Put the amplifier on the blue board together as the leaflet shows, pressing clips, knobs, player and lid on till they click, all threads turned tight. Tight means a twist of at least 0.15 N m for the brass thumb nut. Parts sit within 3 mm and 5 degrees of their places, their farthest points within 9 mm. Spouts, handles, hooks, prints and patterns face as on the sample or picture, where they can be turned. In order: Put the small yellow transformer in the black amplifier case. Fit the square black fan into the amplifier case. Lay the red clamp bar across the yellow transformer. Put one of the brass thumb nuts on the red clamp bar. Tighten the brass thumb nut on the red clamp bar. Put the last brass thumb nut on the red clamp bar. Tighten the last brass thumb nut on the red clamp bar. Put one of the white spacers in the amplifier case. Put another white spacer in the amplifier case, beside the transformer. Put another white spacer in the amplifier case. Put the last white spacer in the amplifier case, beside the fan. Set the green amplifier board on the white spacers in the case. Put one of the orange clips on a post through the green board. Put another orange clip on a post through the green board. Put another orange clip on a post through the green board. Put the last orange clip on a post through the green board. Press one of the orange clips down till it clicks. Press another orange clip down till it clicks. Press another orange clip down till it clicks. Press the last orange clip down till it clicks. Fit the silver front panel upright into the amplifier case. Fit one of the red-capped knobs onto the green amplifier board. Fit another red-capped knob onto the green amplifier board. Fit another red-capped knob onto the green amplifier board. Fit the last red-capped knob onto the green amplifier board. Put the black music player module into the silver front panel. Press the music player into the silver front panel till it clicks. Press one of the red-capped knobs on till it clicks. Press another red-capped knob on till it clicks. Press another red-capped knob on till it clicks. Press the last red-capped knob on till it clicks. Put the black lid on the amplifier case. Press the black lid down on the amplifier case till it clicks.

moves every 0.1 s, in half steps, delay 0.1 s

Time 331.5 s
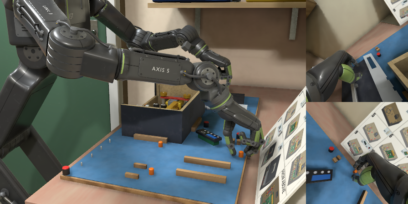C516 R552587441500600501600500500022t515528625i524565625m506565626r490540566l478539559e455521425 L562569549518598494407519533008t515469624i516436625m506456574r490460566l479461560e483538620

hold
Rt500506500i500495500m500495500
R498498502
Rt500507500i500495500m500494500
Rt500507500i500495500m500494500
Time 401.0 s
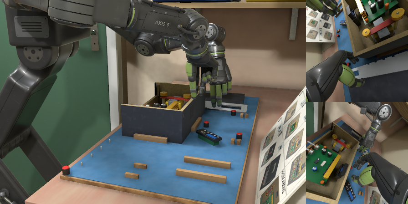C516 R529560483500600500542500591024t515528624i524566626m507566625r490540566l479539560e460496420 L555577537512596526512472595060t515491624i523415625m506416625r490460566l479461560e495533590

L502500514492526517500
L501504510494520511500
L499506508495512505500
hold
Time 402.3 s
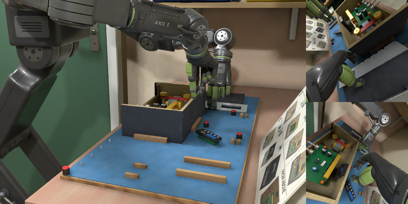C516 R529560482500600500542500591024t515528624i524566626m507566625r490540566l479539560e460496420 L554582540505598519532481593060t515491624i523415625m506416625r490460566l479461560e497530588

L498508502
L498504502
hold
hold
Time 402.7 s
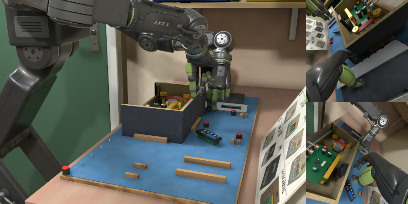C516 R529560482500600500542500591024t515528624i524566626m507566625r490540566l479539560e460496420 L554583540505598518532481593059t515491624i524416625m506416625r490460566l479461560e497530587

Lt500494500i500505500m500504500
hold
Lt500494500i500505500m500504500
Lt500496500i500505500m500504500
Lt500496500i500505500m500504500
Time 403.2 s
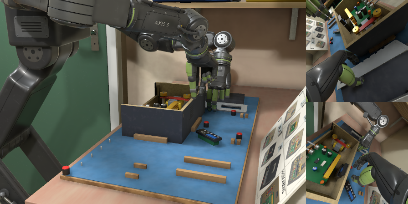C516 R529560482500600500542500591024t515528624i524566626m507566625r490540566l479539560e460496420 L554583539505598518532481593050t515485624i524418625m506420625r490460566l479461560e497530587

Lm500504500
Lt499497500i499500500m500504500
Lt500496500i500503500m500502500l500500499
Lt500494500i500504500r500500498l500500498
Lt500494499i500505500m500503499l500500498
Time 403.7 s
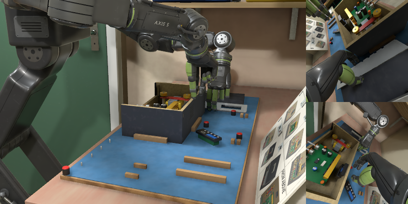C516 R529560482500600500542500591024t515528624i524566626m507566625r490540566l479539560e460496420 L554583539505598518532481593045t515481624i524419625m506423625r490460565l479461559e497530587

Lt500494499m500504499r500499498l500500498
Lt500494499m500506499r500499498
hold
hold
L499500506
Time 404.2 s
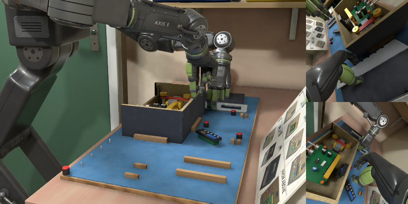C516 R529560482500600500542500591024t515528624i524566626m507566625r490540566l479539560e460496420 L554583539505598518532481593043t515481624i524422625m506424625r490459563l479461557e497530587

L499496506
L501490508500498500500
L502486512498498502500
L503488519492498503500t500493499i500503500m500505499l500500499
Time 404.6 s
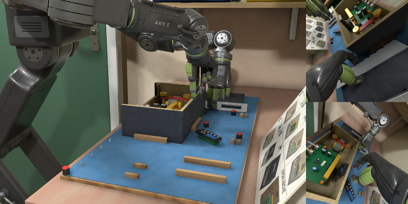C516 R529560482500600500542500591024t515528624i524566626m507566625r490540566l479539560e460496420 L554582541505598518531482593040t515479624i524424625m506424625r490459563l479461557e497530588

L503490523488498502500t500492499i500504500m500506499r500500499
L503494525485496504500t500491499m500507499
L503496525483496504500t500490498i499504499m500509498r500500499l501499499
L503498521488496502500t500489498i499505499m500511497r500500499
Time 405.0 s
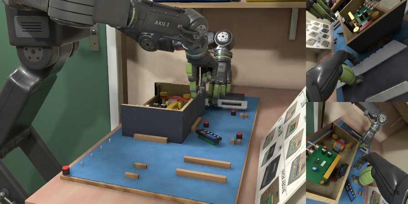C516 R529560483500600500542500591024t515528624i524566626m507566625r490540566l479539560e460496420 L555581545502600507529492595038t515478624i524426625m506424626r490459562l479460556e496531593

L500498512492498501500t500487498r500499498
L499498508t501486497i500506499l500500499
Lt501484497m500511497
hold
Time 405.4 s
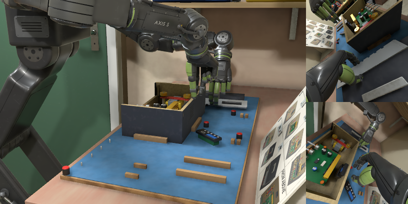C516 R529560482500600500542500591024t515528624i524566626m507566625r490540566l479539560e460496420 L556581546501600504529496596037t515477624i524426625m506424626r490458560l479460555e496531594

Lt501482496i499508499m500512497r500500499l500500499
Lm500513496
L498500502498500502500t502481495i499509498m500514496r499500499l500499499
L498500502495500503500t502480495i499510498m500515496r499499499l500499499
L497500504492500503500t502479494m499515495r500499499
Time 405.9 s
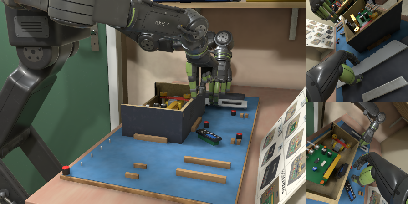C516 R529560482500600500542500591024t515528624i524566626m507566625r490540566l479539560e460496420 L556581547501600503528497596037t515477624i524426625m506424626r490458559l478459553e496531594

L497502504488500502500t502477493m499516495r500499499l500500499
L497500504488500502500t502476493i499511498r500500499
L497500504492500503500t502482495i499509498m500513496r500500499
Lt501494499i500503500m500504499
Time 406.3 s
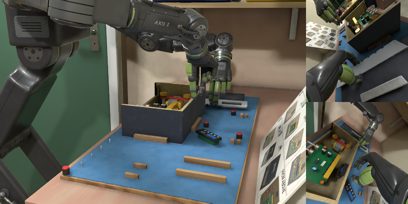C516 R529560483500600500542500591024t515528624i524566626m507566625r490540566l479539560e460496420 L556581547499600494528506596037t515477624i523426625m506424626r490458558l478459552e496531594

Lt500501500i500499500m500499500r500500501l500500501
Lt500503500i500497500m500497500
Lt500506500i500495500m500495500
L498500502t500514500i500491500m500491499r500500502l501501502
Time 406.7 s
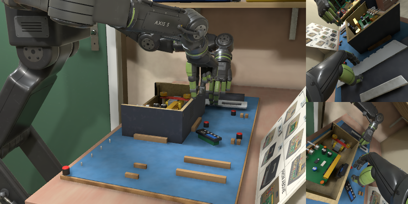C516 R529560483500600500542500591024t515528624i524566626m507566625r490540566l479539560e460496420 L556581547498600494528506596040t515478624i523424626m506422626r490458559l478459553e496531594

Lt500515500i500494500m500494499r500500503l501501504
Lt500515500m500498499r500502506l500500503
Lt500511500m500501500r500502504l500500502
Lr500501503l500500502
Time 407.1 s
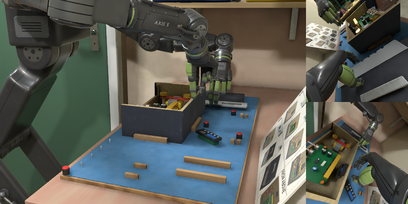C516 R529560482500600500542500591024t515528624i524566626m507566625r490540566l479539560e460496420 L556581546498600494528506596060t515491624i523417626m506415625r490459563l478460557e496531594

Lm500501500r500500502
Lt500503500
Lt500502500l501501501
Lt500501501
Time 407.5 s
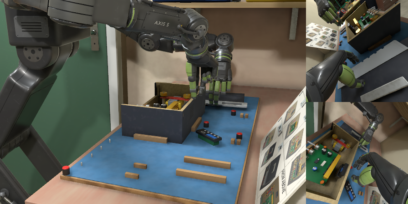C516 R529560482500600500542500591024t515528624i524566626m507566625r490540566l479539560e460496420 L556581546498600494528506596063t515494624i523417626m506416625r490460566l478460559e496531594

Lt500500501
Lt500499500
Lt500498500
Lt500497500
L496502501500500500500t500497500
L496504501502500498500t500496500
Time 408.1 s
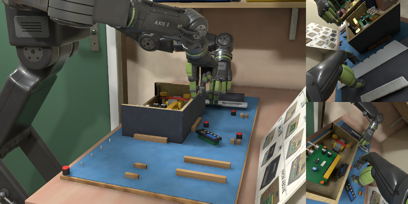C516 R529560483500600500542500591024t515528624i524566626m507566625r490540566l479539560e460496420 L556581547498600494528506596062t515493625i523417626m506416625r490460566l479461559e496531594

L494506501505500497500t500496500
L494506499508500497500t500496500
L494508499510498497500t500496500
L494510497511498495500t501496500i500502500m500502500
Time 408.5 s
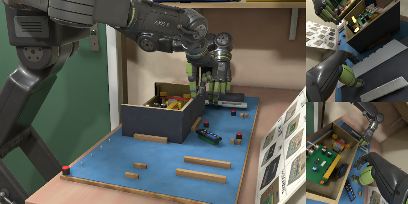C516 R529560483500600500542500591024t515528624i524566626m507566625r490540566l479539560e460496420 L556582547500600500528500596060t514492624i523417626m506416625r490460566l479461559e496532594

L494508499509500495500t501494500i500505500m500505500
L494508501504500499500m500505500
L496506501i500505500m500505500
L496506501500500500500i500505500m500505500
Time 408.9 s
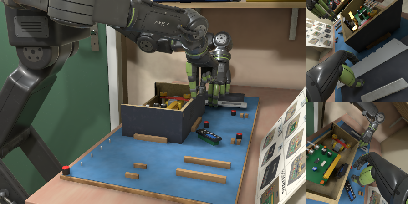C516 R529560482500600500542500591024t515528624i524566626m507566625r490540566l479539560e460496420 L555583547503600506528493596055t514491624i523421626m506421625r490460566l479461559e495533594

Lt501494500i500505500m500505500
Lt501499500i500506500m500505500
Li500506500m500505500
Li500506500m500505500
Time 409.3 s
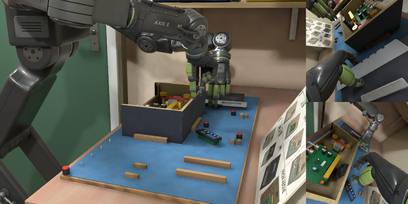C516 R529560483500600500542500591024t515528624i524566626m507566625r490540566l479539560e460496420 L555583547503600507528492596048t514491624i523428626m506427625r490460566l479461559e495533594

Li500506500m500505500
Li500502500m500505500
L498502502m500505500
L496500501t501494500i500503499m500501499
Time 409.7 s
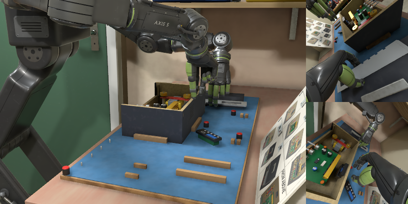C516 R529560482500600500542500591024t515528624i524566626m507566625r490540566l479539560e460496420 L555583546503600507528492596045t515492624i523432626m506433626r490460566l479461559e495533594

Lt501485499i500507498m500503498r500500498l500500499
Lt501478498i499510497m500507497r500500497l500500497
Lt502475497i499511497m500509497r500500497l501500497
Li498512497m500509497r500500497
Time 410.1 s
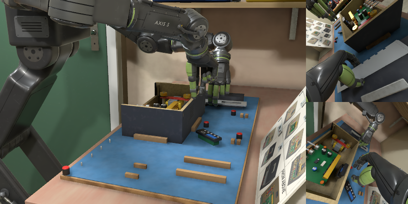C516 R529560483500600500542500591024t515528624i524566626m507566625r490540566l479539560e460496420 L555583546503600507528493596042t515490624i524433625m506433625r490460564l479461557e495533594

Lt502476497r500500497l501499498
Lm499509497r500500497l500500498
Lr500500497l500500498
L498500502r500499497l500500498
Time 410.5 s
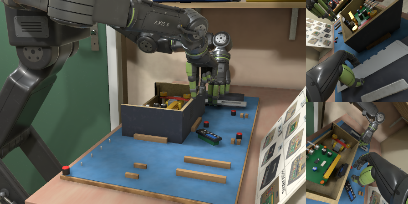C516 R529560482500600500542500591024t515528624i524566626m507566625r490540566l479539560e460496420 L555583546503600507528493596041t514490624i523434625m506434625r490460560l479460554e495533594

L498498500
L498492500m500509497r500499498l500499498
L498486502
L497486504t502479497i499512497m500510497r499499498l500499499
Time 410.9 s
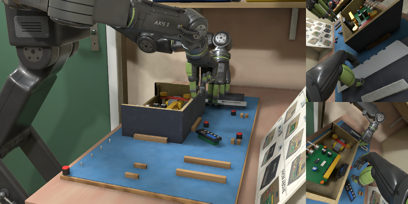C516 R529560482500600500542500591024t515528624i524566626m507566625r490540566l479539560e460496420 L555582546503600507528493596034t515485624i523436625m506436624r490459557l479460552e495533594

L498486502
L498490500
hold
hold
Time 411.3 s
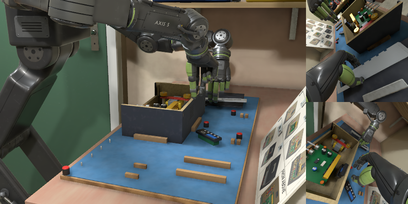C516 R529560483500600500542500591024t515528624i524566626m507566625r490540566l479539560e460496420 L555580546503600506528493596034t515486624i524437625m506437625r490458556l478459551e495533595

L498496502
hold
L498498502
L498502502
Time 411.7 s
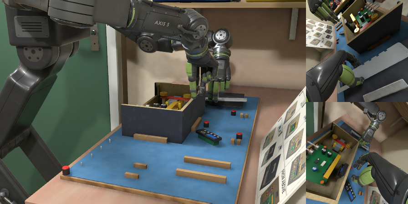C516 R529560483500600500542500591024t515528624i524566626m507566625r490540566l479539560e460496420 L555580546503600506528493596034t514486624i524438625m506437625r490458556l478459551e495533595

L498504502
L498504502t502479497i499509498m500507498r500499500
L498502502t501491499i499504499m500503499
L499500504t500501500i500500499m500500499r500501500
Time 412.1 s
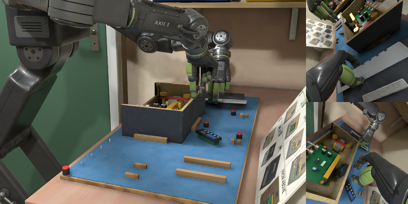C516 R529560483500600500542500591024t515528624i524566626m507566625r490540566l479539560e460496420 L555581546503600506528493596034t514486625i524437626m506437625r490458556l478459551e495533595

L499498508498500500500t500503500i500498500m500498500r500501500
L501498510t500505500i500495500m500495500
L499500510t500510499i500482500m500483500r500501502l500501502
L499500508t500503500i500484500m500485501r500501506l500501503
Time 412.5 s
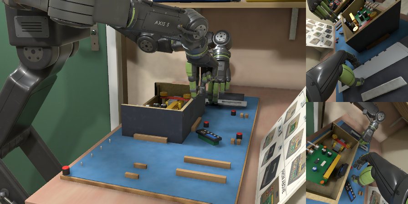C516 R529560483500600500542500591024t515528624i524566626m507566625r490540566l479539560e460496420 L555581548503600505528494596047t514492624i524429626m506429625r490459557l478459552e495533595

L501500508498502500500t500497500m500489500
L501498510m500496500l501501505
L499498508t501496500r500500502
L499498506r500500502l501501504
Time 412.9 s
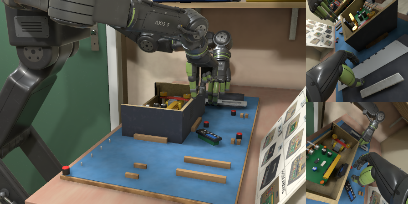C516 R529560483500600500542500591024t515528624i524566626m507566625r490540566l479539560e460496420 L556582549503600504529495596055t515489624i524419625m506419625r490460563l479461557e495533596

Lr500500502l500500502
Lr500500502
Lr500500502
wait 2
L497500504498500502500
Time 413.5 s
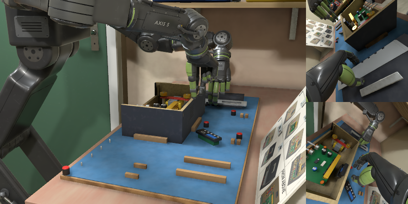C516 R529560483500600500542500591024t515528624i524566626m507566625r490540566l479539560e460496420 L556582550503600504529495596055t515488624i524419625m506419625r490460566l478461559e495532596

L499502506493498503500
L501502506492498503500
L499502504493500503500
hold
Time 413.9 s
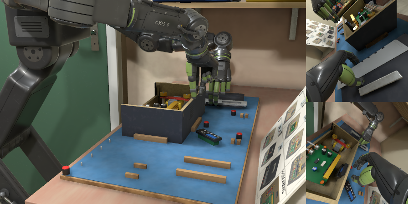C516 R529560483500600500542500591024t515528624i524566626m507566625r490540566l479539560e460496420 L556582550501600500528500596054t516488624i524419625m506419625r490460566l478461559e496532596

L498504502
Lt499497500i500502500m500502500
Lt499495500i500505500m500505500
Li500505500
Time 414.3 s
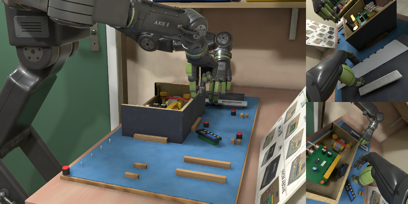C516 R529560483500600500542500591024t515528624i524566626m507566625r490540566l479539560e460496420 L557582550501600500528500596052t516488624i524421625m506421625r490460566l478461559e496531596

Lt499495500i500505500m500505500
Li500505500m500500501
Lt499495500i500505500
Lt500498500i500501500m500501500
